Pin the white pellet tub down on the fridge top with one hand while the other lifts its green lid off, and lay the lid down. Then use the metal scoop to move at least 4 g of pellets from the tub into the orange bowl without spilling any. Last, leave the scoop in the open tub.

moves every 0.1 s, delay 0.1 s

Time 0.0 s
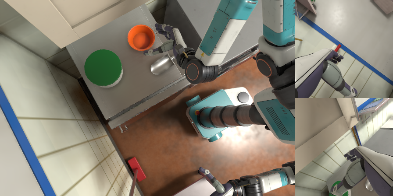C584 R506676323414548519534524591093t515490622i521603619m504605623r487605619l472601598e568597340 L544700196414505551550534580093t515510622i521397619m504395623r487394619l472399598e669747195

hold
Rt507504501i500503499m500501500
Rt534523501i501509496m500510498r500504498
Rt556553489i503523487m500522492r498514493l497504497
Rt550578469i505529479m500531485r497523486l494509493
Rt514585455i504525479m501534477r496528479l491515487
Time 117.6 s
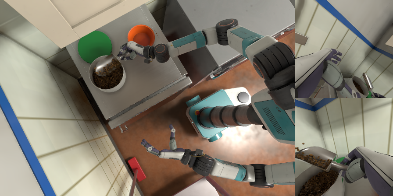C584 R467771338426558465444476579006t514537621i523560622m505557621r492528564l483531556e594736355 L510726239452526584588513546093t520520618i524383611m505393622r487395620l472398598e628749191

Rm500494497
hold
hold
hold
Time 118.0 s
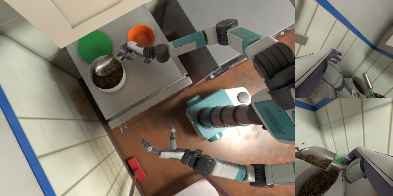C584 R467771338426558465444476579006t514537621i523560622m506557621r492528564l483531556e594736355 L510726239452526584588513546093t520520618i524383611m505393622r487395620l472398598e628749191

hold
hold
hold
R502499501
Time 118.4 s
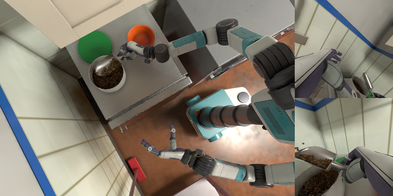C584 R467771338426558465444476579006t514537621i523560622m506557621r492528564l483531556e594736355 L510726239452526584588513546093t520520618i524383611m505393622r487395620l472398598e628749191

R508500507500501500500
R515502514500502500500
R523504520500503500500e522498505
R527504524500503501500e527497505
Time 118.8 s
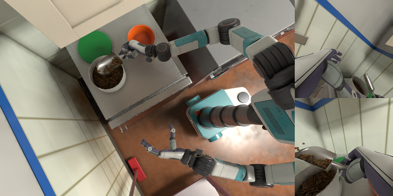C584 R471772342426559467445476580006t515537621i523560622m506557621r492528564l483531556e600735357 L510726239452526584588513546093t520520618i524383611m505393622r487395620l472398598e628749191

R528504525500503501500
R529505525500503500500m500495498
R529504525500503500500
R528505526500503500500
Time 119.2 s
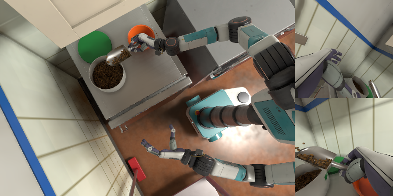C584 R483774353425559470449476582006t515537621i523560622m506557621r492528564l483531556e613734357 L510726239452526584588513546093t520520618i524383611m505393622r487395620l472398598e628749191

R528505526500503501500e526497498
R528505525500503501500e525497497
R529505525499503500500e525498494
R529505525499503500500e524499492
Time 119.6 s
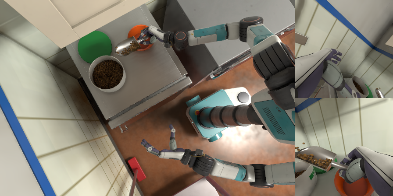C584 R495777364423558474452475584006t515537621i523560622m506557621r492528564l483531556e624733356 L510726239452526584588513546093t520520618i524383611m505393622r487395620l472398598e628749191

R529505525500503500500e523499492
R528505525500504500500e521499491
R528504526500504501500e520500490
R528504526500503501500e518501489
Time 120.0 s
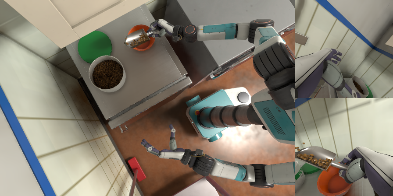C584 R508779376422558477457476587006t515537621i523560622m506557621r492528564l483531556e633732353 L510726239452526584588513546093t520520618i524383611m505393622r487395620l472398598e628749191

R529505525500503500500e517501488
R528505525500503500500
R526507524501502498500
R522507522503501496500
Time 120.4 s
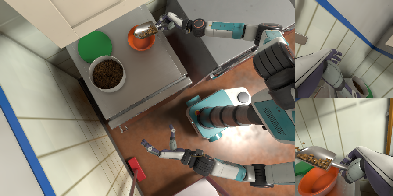C584 R520781387421559481460476589006t515537621i523560622m506557621r492528564l483531556e640732349 L510726239452526584588513546093t520520618i524383611m505393622r487395620l472398598e628749191

R513506518506499492500
R505504512508496489500
R499498509508495487500
R497492507509495487500
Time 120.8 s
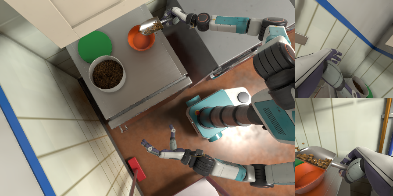C584 R525784394431570485454473585006t515537621i523560622m506557621r492528564l483531556e639721360 L510726239452526584588513546093t520520618i524383611m505393622r487395620l472398598e628749191

R496488506509495488500
R495487505509495488500e482458534
R494487504509495488500e484465525
R493487503510496488500e488482513
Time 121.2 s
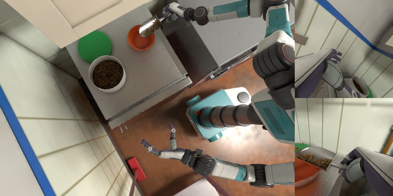C584 R523780397446584491443472577006t515537621i523560622m506557621r492528564l483531556e632704375 L511726239452526584588513546093t520520618i524383611m505393622r487395620l472398598e628749191

R492487501510496488500e493492506
R492487500510495488500e493496504
R491487499510494488500e491496505
R488486498510495489500e488495506
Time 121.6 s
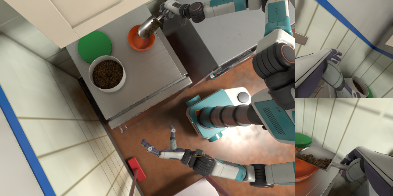C584 R521775398463593501433472568006t515537621i523560622m506557621r492528564l483531556e628701377 L510726239452526584588513546093t520520618i524383611m505393622r487395620l472398598e628749191

R488487497511495489500e485495506
R488487496511495489500e484495506
R488487495511495489500e482493507
R487487494511495490500e481495506
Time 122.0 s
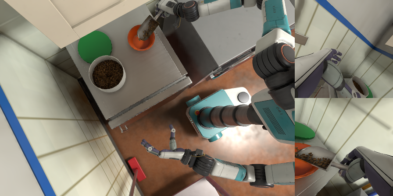C584 R516770397478596515423474558006t515537621i523560622m506557621r492528564l483531556e621699380 L510726239452526584588513546093t520520618i524383611m505393622r487395620l472398598e628749191

R487487493511495490500e481496505
R487487492512495490500e481500503
R487487491512495490500e481504501
R487488490512496491500e480506500
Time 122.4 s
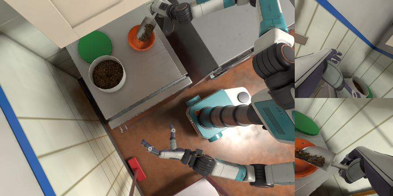C584 R511765394491595531415477547006t515537621i523560622m506557621r492528564l483531556e613699381 L510726239452526584588513546093t520520618i524383611m505393622r487395620l472398598e628749191

R487488489512496491500e479505500
R487487488512495491500e478505499
R487487488512495491500e478506498
R487489487512495491500e477506497
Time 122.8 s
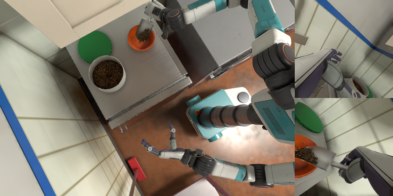C584 R505759390501588548409481537006t515538621i523560622m506557621r492528564l483531556e603701381 L510726239452526584588513546093t520520618i524383611m505393622r487395620l472398598e628749191

R487490486513495491500e476505497
R487491485513495492500e475505496
R487492484513495492500e476506495
R488493483513495492500e475505494
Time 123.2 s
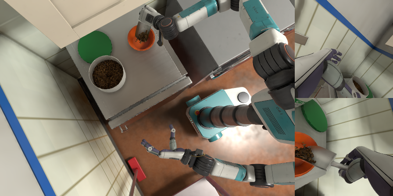C584 R500755385508576565405487527006t515538621i523560622m506557621r492528564l483531556e593704379 L510726239452526584588513546093t520520618i524383611m505393622r487395620l472398598e628749191

R489495482513495492500
R489496482513495493500t503521491i497484495m500495499
R489496482512496494500
R491497485510496494500
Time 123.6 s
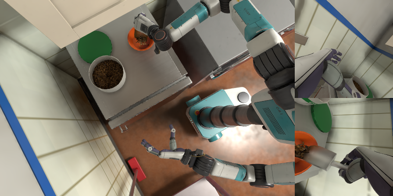C584 R495752377510560580402493518006t515537621i523560622m506557622r492528564l483531556e580701377 L510726239452526584588513546093t520520618i524383611m505393622r487395620l472398598e628749191

R495497491506497496500
R499498497502499499500
hold
hold
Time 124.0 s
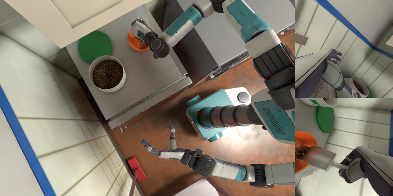C584 R493751374510553584401496514006t515537621i522560622m506557622r492528564l483531556e576699377 L510726239452526584588513546093t520520618i524383611m505393622r487395620l472398598e628749191

hold
hold
hold
hold
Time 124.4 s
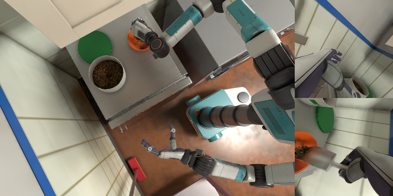C584 R493751374510553584401496515006t515537621i522560622m506557622r492528564l483531556e576699377 L510726239452526584588513546093t520520618i524383611m505393622r487395620l472398598e628749191

hold
hold
hold
hold
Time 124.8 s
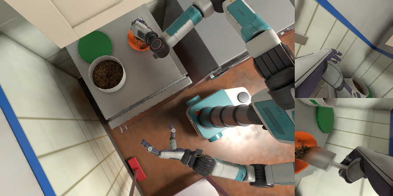C584 R493751374510553584401496514006t515537621i522560622m506557622r492528564l483531556e576699377 L510726239452526584588513546093t520520618i524383611m505393622r487395620l472398598e628749191

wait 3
R498502492506498498500
R496503484511495496500
R495503481513494495500
R496504481514494495500
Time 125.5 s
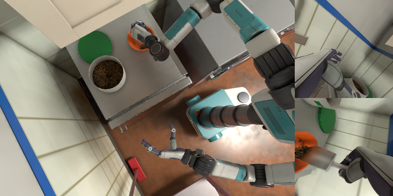C584 R491752370508543590400499509006t515537621i522560622m506557622r492528564l483531556e570699374 L510726239452526584588513546093t520520618i524383611m505393622r487395620l472398598e628749191

R496504481514494495500
R496505481514494495500
R497506481514494496500
R498508481514494496500
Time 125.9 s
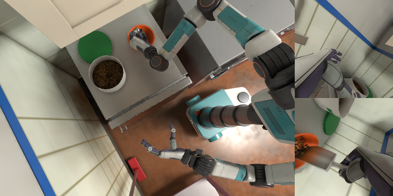C584 R489754363502522597400505501006t515537621i522560622m506557622r492528564l483531556e566708368 L510726239452526584588513546093t520520618i524383611m505393622r487395620l472398598e628749191

R499509482514494496500
R501509483514494497500
R501510483515494497500
R501511483515494497500
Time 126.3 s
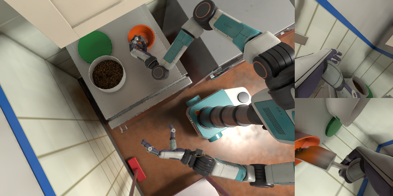C584 R489757355494501600401510494006t515537621i522560622m506557622r492528564l483531556e565717361 L510726239452526584588513546093t520520618i524383611m505393622r487395620l472398598e628749191

R502510484513494497500
R502509486512495498500t503521490i499485495m500495497
R501505492507497499500
R501501497502499499500
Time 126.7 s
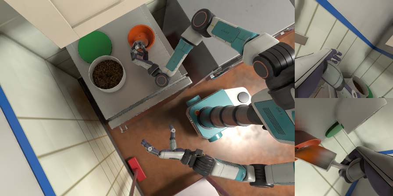C584 R489761348486482597402516489006t515537621i523559622m506557622r492528564l483531556e565722357 L510726239452526584588513546093t520520618i524383611m505393622r487395620l472398598e628749191

R500499500
hold
hold
hold
